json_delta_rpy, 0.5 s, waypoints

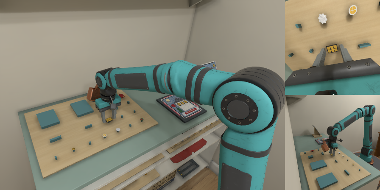R 710 -157 814, 0 0 -100, 38 93 0, 46. Camera 247 365 1417, 40 -73 -55, -85 -52 8

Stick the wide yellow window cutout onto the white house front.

{"arm": {"position": {"x": -0.2, "y": -0.3, "z": -0.5}, "rotation": {"roll": 0.5, "pitch": -0.1, "yaw": 0.0}, "grip": 0.29}}
